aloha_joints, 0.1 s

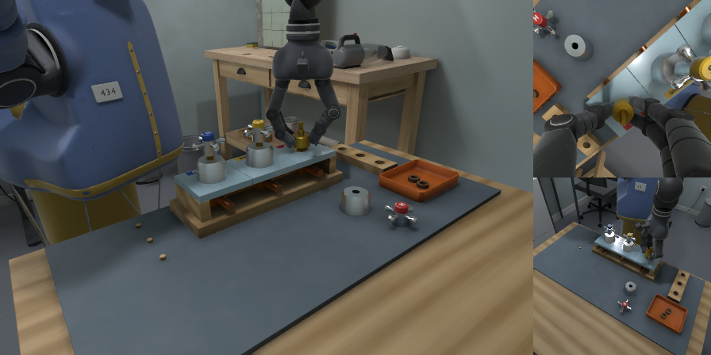R joints 135 15 -119 115 -58 33 -16, 635 26 931, 0 -1 -100, -92 -39 0, 24, tips 0 -24 176, 15 21 177, -15 22 177. Torso joints 467. Camera 941 -592 1165, -48 76 -43, 85 52 -3
[2.353, 0.268, -2.080, 2.000, -1.018, 0.572, -0.277, 0.16, 0.000, -0.024, 0.176, 0.015, 0.021, 0.177, -0.015, 0.022, 0.177, 0.467]

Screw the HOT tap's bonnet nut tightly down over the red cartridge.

[2.320, 0.285, -2.034, 2.001, -1.069, 0.550, 0.169, 0.06, 0.000, -0.001, 0.166, 0.015, 0.001, 0.170, -0.015, 0.002, 0.170, 0.467]
